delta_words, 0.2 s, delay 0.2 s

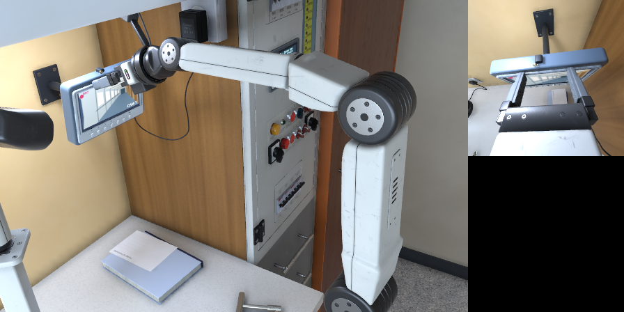R -246 259 821, -79 35 51, 54 0 84, 68. Camera 1690, -2 47 88, 100 4 0

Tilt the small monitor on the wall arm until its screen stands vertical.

R left 6 up 3 away 3 tipaway 0 open 1
